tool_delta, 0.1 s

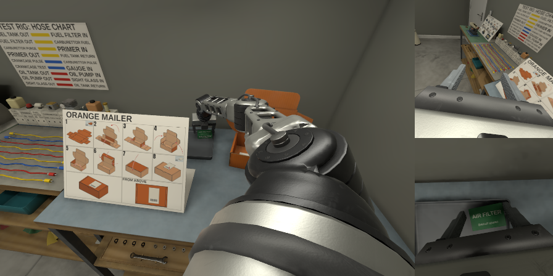R -19 478 736, -3 91 42, 100 0 9, 84. L -423 158 102, -74 34 58, 61 -1 79, 80. Base. Head -62 36. Camera 1369, 0 58 81, 100 0 0

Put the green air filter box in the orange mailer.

R500497501500500500497 L500500500 B500500500 E500500
